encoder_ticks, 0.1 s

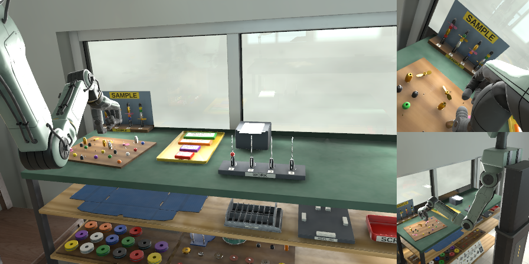R joints -20 15 100 -11 -77 15, 650 188 72, 5 0 -100, 100 6 5, 6, tips 22 38 129, 24 74 131, 8 52 89, -14 48 80. Torso joints 672. Base. Camera -364 -591 466, 88 35 -32, 35 -94 -6
1818,2217,3191,1921,1173,2222,6,22,38,129,24,74,131,8,52,89,-14,48,80,672,0,0,2048

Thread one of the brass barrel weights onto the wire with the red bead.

1795,2223,3153,1909,1204,2250,6,22,38,129,24,74,131,8,52,89,-14,48,79,672,0,0,2048
